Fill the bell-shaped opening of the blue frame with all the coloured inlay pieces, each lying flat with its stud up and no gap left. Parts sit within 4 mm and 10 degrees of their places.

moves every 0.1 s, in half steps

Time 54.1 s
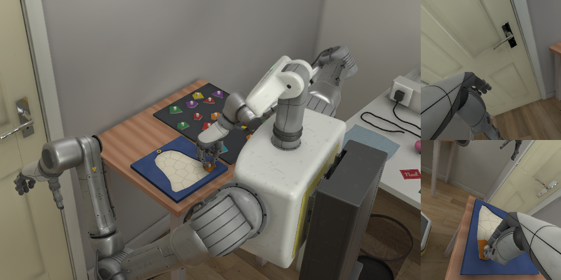C539 R510822627500600500407500463000t517539635i517564636m507547577r489544568e612736651 L396774536500600500585500448104t509510633i525388635m506387635r489387631e452793485

R504502498
hold
hold
R501498498t500502499i501497499m500500499
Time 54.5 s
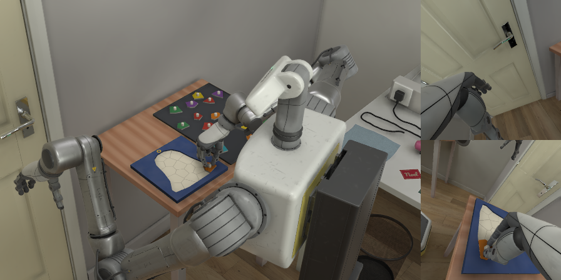C539 R511823627500600500407500463000t517539635i517564636m507547577r489544568e612736651 L396774536500600500585500448104t509510633i525388635m506387635r489387631e452793485

R501496498t500501500i500499500m500500499
Rt500499500i500501500m500500501
Rm500500501
Rt500499500i500501500
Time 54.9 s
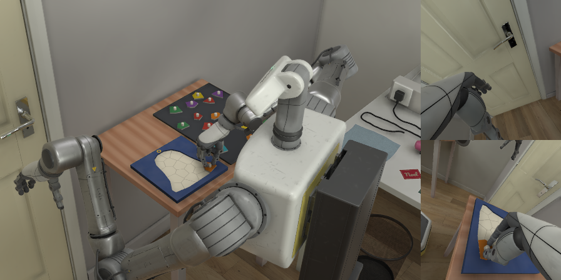C539 R511822627500600500407500463002t516538635i517565636m507548578r489544568e612735651 L396774536500600500585500448104t509510633i525388635m506387635r489387631e452793485

R501496498t500499500i500501500
R502484497t499497500i499503500
R503472499t499494500i499505500r500500501
R505464518500502500500t499496499m500500502r500499502
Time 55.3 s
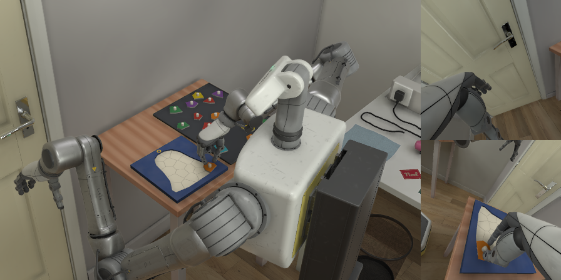C539 R511819628500600500407500463008t516533635i516568636m507548578r489544569e612733651 L396774536500600500585500448104t509510633i525388635m506387635r489387631e452793485

R511462538500504500500i500502499r500499502
R518470570500510500500
R525482593500514500500r500500501
R529492608500518500500m500499501
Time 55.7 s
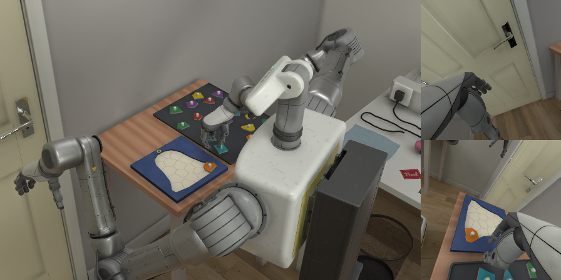C539 R514814641500600500405500469009t516533634i517568635m507548580r489543570e614720651 L396774536500600500585500448104t509510633i525388635m506387635r489387631e452793485

R529496615500520500500r500500501
R531498619500522500500
R531496616501520498500
R532496615501520498500
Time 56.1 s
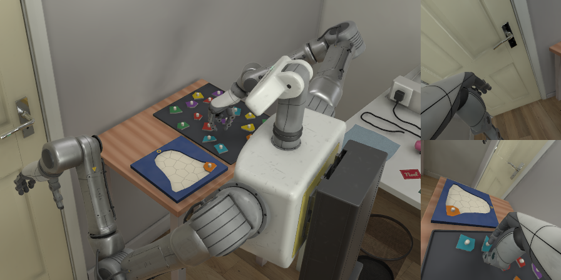C539 R521814668500600499401500484009t516533634i517569635m507547581r489543571e614715650 L396774536500600500585500448104t509510633i525388635m506387635r489387631e452793485

R530498611503520499500
R527502600502520501500
R525506586501518498500
R518512570501514498500
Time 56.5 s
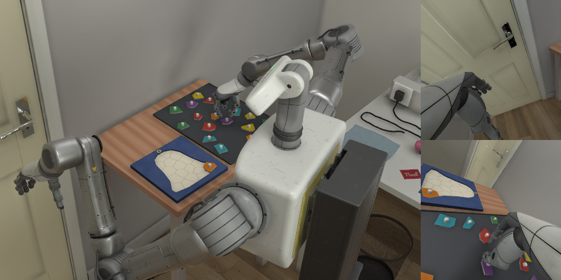C539 R526815689500600499400500498009t516533634i517569635m507547581r489543571e614717651 L396774536500600500585500448104t509510633i525388635m506387635r489387631e452793485

R513518552
R509520530503504499500
R507518512
R504510501
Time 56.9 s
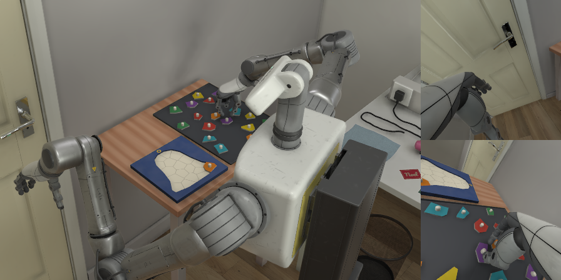C539 R528819695500600500400500500009t516533634i517569635m507547581r489543571e612723652 L396774536500600500585500448104t509510633i525388635m506387635r489387631e452793485

R501502496500500500500
R499498497
hold
R501498498
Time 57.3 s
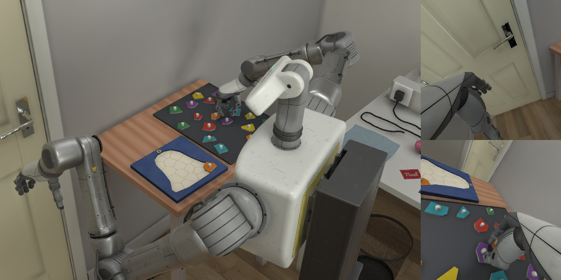C539 R527820695500600500400500500009t516533634i517569635m507547581r489543571e612723652 L396774536500600500585500448104t509510633i525388635m506387635r489387631e452793485

R499502497
R499506497
R499512497
R501516498e491512503
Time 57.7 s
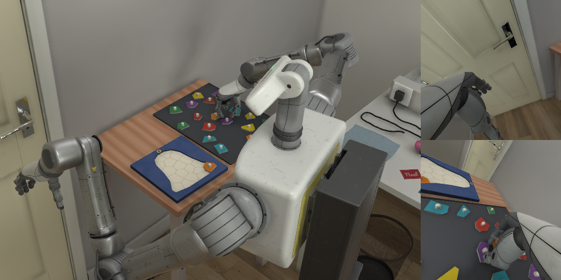C539 R527822695500600500400500500009t516533634i517569635m507547581r489543571e612725652 L396774536500600500585500448104t509510633i525388635m506387635r489387631e452793485

R501514498
R499508497
R501504496
hold
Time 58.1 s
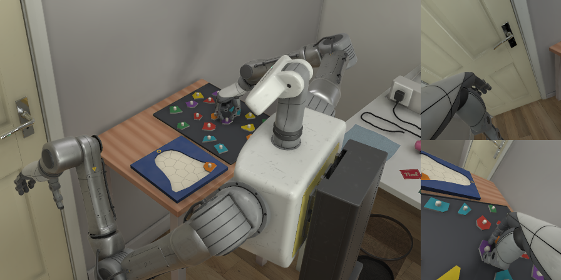C539 R527824695500600500400500500009t516533634i517569635m507547581r489543571e611726652 L396774536500600500585500448104t509510633i525388635m506387635r489387631e452793485

R501498498t500501500
Rt500502500i500499500m500500498r500500499
Rm500500497r500500498
Rt500502500m500500497r500500497
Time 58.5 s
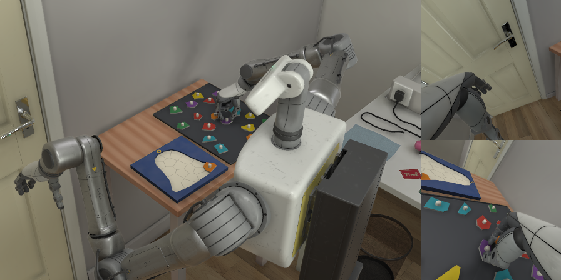C539 R527824695500600500400500500008t516533634i517568635m507547579r489543570e611726652 L396774536500600500585500448104t509510633i525388635m506387635r489387631e452793485

R499496497t500502499i500499500m500500498
R499484497t500502499
R499470494m500500499r500501499
R495454482500504500500t500501500
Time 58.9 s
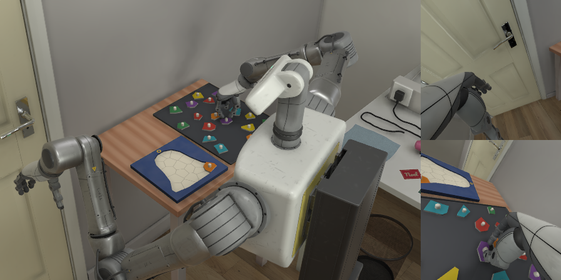C539 R527822695500600500400500500005t516536633i517567635m507547577r489544568e611724652 L396774536500600500585500448104t509510633i525388635m506387635r489387631e452793485

R492454476500506500500t500499501m500500503r500500503
R495472482t500501501i500497501
R498490492t500503501
Rt500504500i500496500
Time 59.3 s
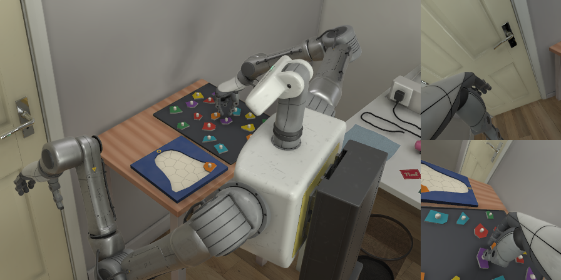C539 R526816692500600500400500503002t516537635i517564636m507547580r489544571e612719651 L396774536500600500585500448104t509510633i525388635m506387635r489387631e452793485

Rt501505500i501494500
Rt501505500i501494500
Rt501504500i501494500
R501492498t499495500i499505500
